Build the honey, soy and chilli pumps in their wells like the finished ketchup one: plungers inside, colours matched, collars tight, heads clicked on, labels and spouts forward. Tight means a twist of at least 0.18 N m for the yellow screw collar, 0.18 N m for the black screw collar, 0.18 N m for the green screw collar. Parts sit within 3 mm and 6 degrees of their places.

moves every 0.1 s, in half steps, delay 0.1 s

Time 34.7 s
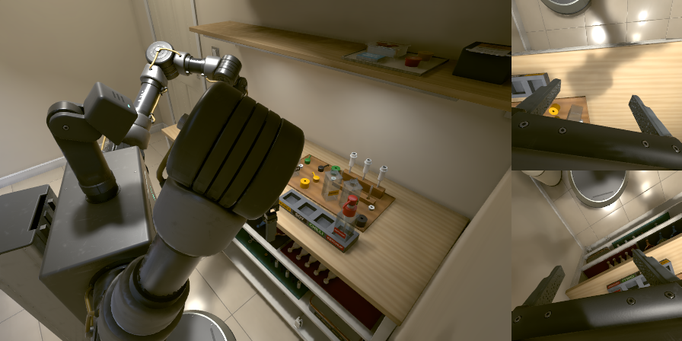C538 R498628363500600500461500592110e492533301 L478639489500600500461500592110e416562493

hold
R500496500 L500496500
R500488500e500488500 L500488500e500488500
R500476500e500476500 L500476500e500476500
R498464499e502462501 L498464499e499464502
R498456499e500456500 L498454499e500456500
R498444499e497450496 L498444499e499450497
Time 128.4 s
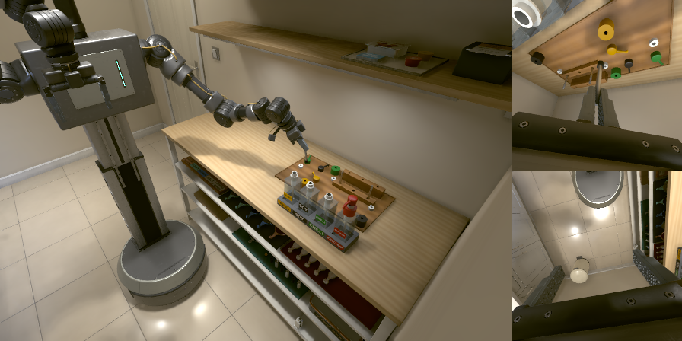C538 R376579424500600500576500565110e315483411 L548649481557582502498499600007e463630529

hold
hold
L484488467499500508500
L467474435499502514500
L453460408498502520500
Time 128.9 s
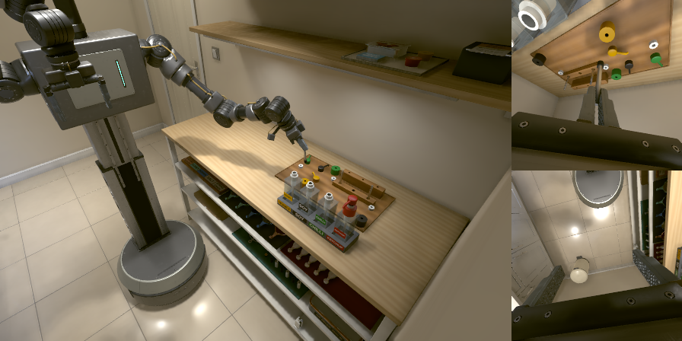C538 R376579425500600500576500565110e315483411 L547648477555583501498499600007e463630528

L451458404500502520500
L457458410501502518500
L465462427499502514500
L476480450497502508500
L484500469
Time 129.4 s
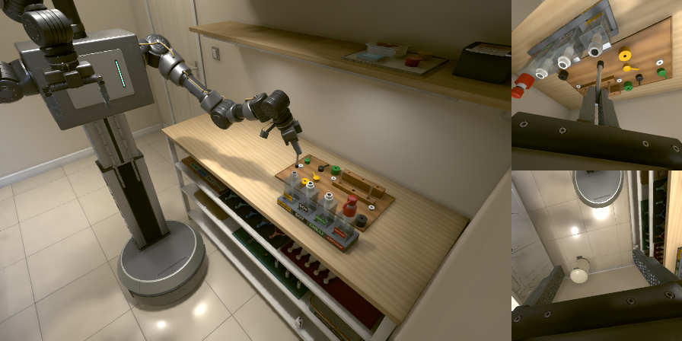C538 R376579424500600500576500565110e315483411 L536638457543590500500499600007e464622509

L491508485
hold
hold
hold
hold
L500504500
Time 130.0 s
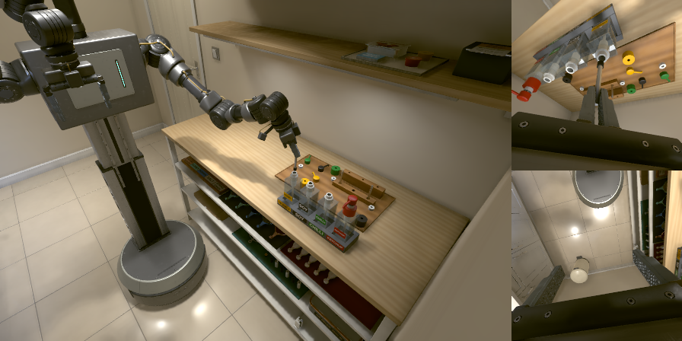C538 R376579425500600500576500565110e315483411 L535639454542591500501500600007e463621506

L498508502
L498510502
L498510502
L500510500
L500510500
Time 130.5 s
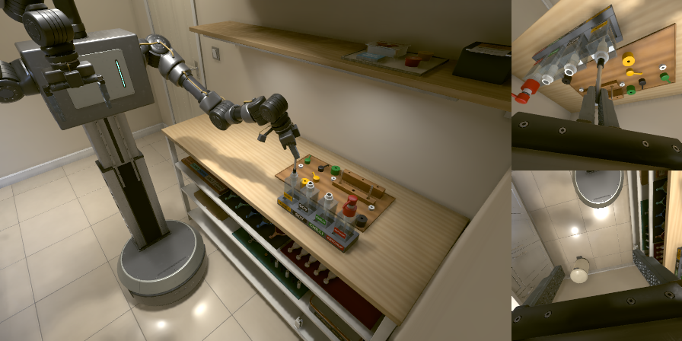C538 R376579425500600500576500565110e315483411 L535642454542591500501500600007e463622507

L500510500
L498510500
L498508500
hold
hold
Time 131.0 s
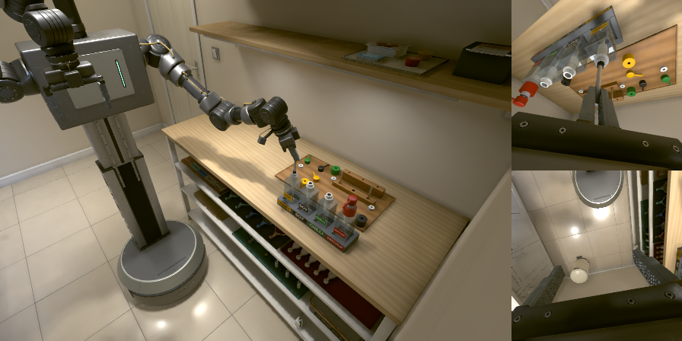C538 R376579425500600500576500565110e315483411 L535644454542591500501500600007e462623507

hold
L500522500
L500546502
L500562502
L500562502
L500548500
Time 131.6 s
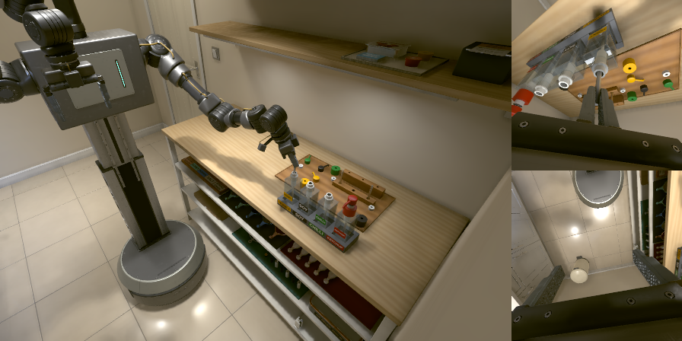C538 R376579425500600500576500565110e315483411 L535652454542591500501500600007e461625508

L498530500
L498512500
hold
hold
hold
L502500500500500500514
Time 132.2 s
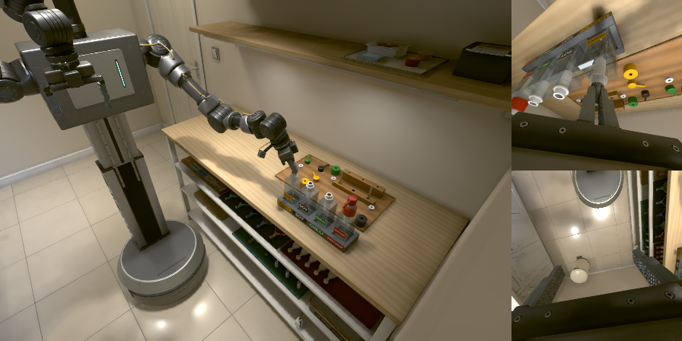C538 R376579425500600500576500565110e315483411 L534658454542591500501500600007e460627510

hold
hold
hold
L498496500
L498472500
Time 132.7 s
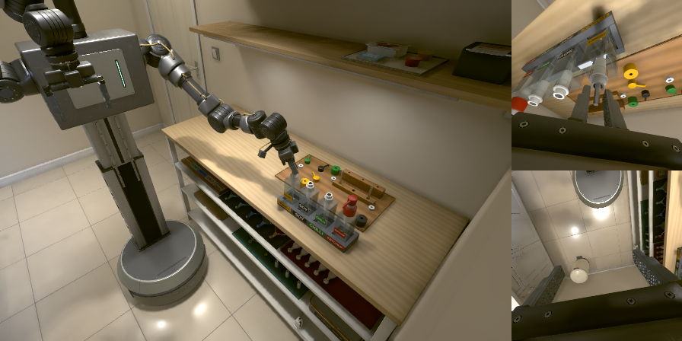C538 R376579425500600500576500565110e315483411 L535658454542591500501500600021e460627510

L500446502500500500504
L505434508500496500500
L510444523500490500500
L522476550500486502500
L534508575500482502500
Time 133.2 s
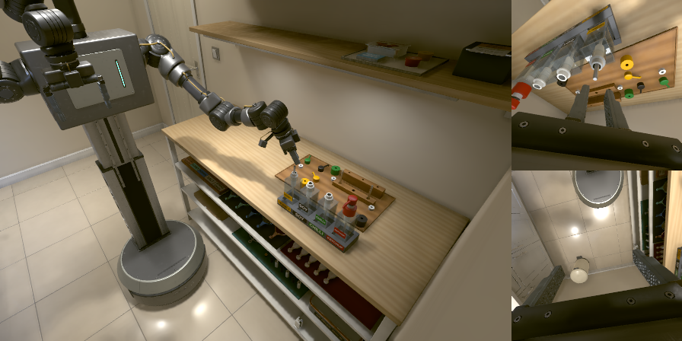C538 R376579425500600500576500565110e315483411 L536646457543590501497500600025e462624509

L543532596500480500500
L544542604500480500500
L546548608500480500500
L544546606500480500500
L544546608500480500500
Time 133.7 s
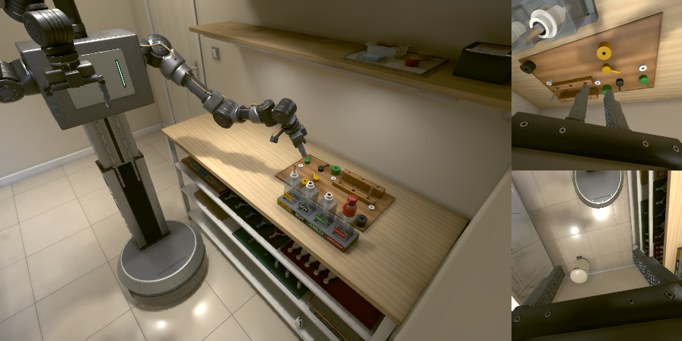C538 R376579425500600500576500565110e315483411 L547656483541591508479500598025e464627522

L544542608500482500500
L544544610502482500500
L544540608502482500500
L542538601502482500500
L538530587500482498500
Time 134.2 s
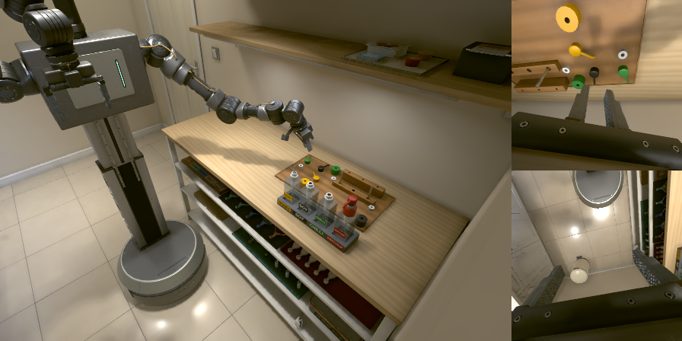C538 R376579425500600500576500565110e315483411 L557666507539591515465500594025e466627531

L524518554500488498500
L508506521
hold
hold
L500500500
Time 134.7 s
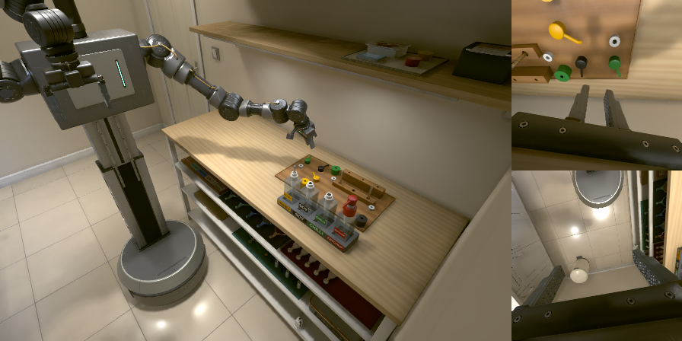C538 R376579425500600500576500565110e315483411 L561669516538591517459500591025e468625535

hold
hold
B502500500
B510500500
B521500500
